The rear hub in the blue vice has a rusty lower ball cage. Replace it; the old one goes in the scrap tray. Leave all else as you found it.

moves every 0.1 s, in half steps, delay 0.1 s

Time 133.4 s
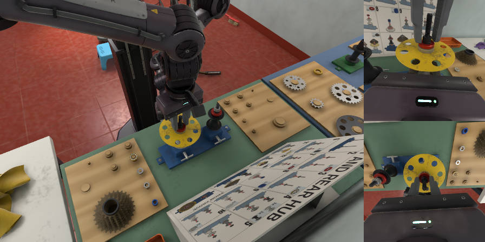C553 R501625340500600500415500447021e436526323 L501639338524521405403500475023e529587448

hold
hold
hold
hold
R501496502500452500500
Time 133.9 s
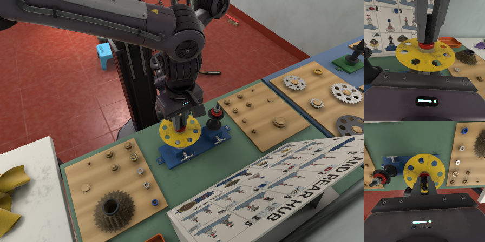C553 R501625340500600500416500446015e436526323 L501639338524521405403500475023e529587448

R501496502500406500500e515472500
R501494502499392498500
R501492502499392498500
R501492502500390500500e515466502
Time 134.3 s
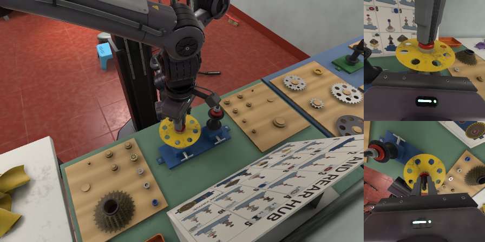C553 R501625340500600500476500403014e438521323 L501639338524521405403500475023e529587448

R501490502500390500500e520458504
R501490502497390499500e518462505
R501490502497390499500e519464507
R501490502500390500500e519462507
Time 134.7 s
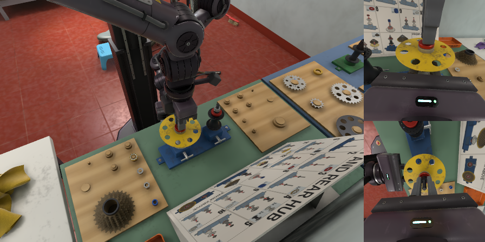C553 R501625340500600500556500417014e442513324 L502639338524521405403500475023e529587449

R501490504500390500500e519464509
R501490504500390500500e520462510
R501490504500390500500e513476507
R499490504499390498500e506486505
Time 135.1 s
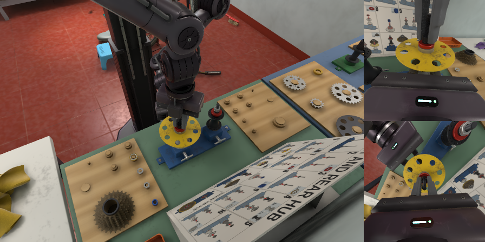C553 R501625340500600500599501487014e446507326 L501639338524521405403500475023e529587449

R499490503499390498500e501492502
R499490503500390500500e500498500
R499490503500390500500e500496500
R499490503500390500500e500496500
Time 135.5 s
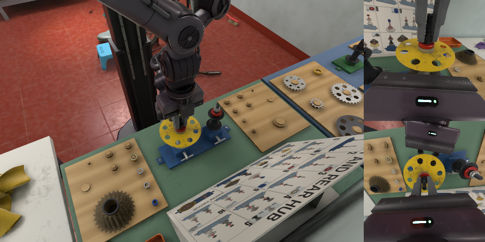C553 R501625340500600500576500565014e447506326 L502639338524521405403500475023e529587449

R499490503500390500500e500498500
R499490503500392500500e500496500
R499490503500390500500e500498500
R499490503500390500500e497500499
